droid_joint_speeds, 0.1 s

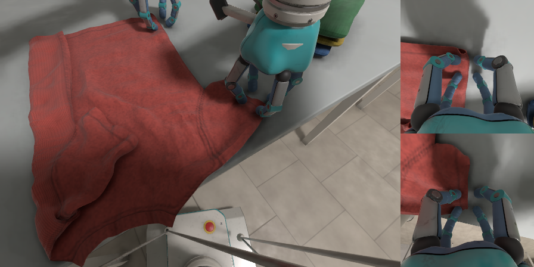R joints 84 39 -106 118 -107 60 12, 324 -126 13, -1 0 -100, -3 -100 0, 33, tips 0 -23 122, 24 0 123, 0 24 124, -23 0 123. L joints 78 1 -73 27 -102 74 16, 569 25 14, 4 -1 -100, 91 -41 4, 33, tips 0 24 123, 23 0 123, 0 -23 123, -23 0 123. Torso joints 460. Base. Head -8 60. Camera 142 -9 236, 49 -7 -87, -14 -99 0

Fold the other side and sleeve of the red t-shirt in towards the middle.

[0.00, -0.02, 0.01, -0.02, 0.01, 0.00, 0.00, 0.79, 0.000, 0.025, 0.000, -0.026, 0.000, 0.000, 0.000, -0.029, 0.000, 0.021, 0.000, 0.003, -0.01, 0.02, 0.00, 0.02, 0.00, 0.00, 0.00, 0.80, 0.000, -0.026, 0.000, -0.027, 0.000, -0.001, 0.000, 0.030, 0.000, 0.027, 0.000, 0.000, 0.000, 0.000, 0.000, 0.00, 0.00, 0.00]
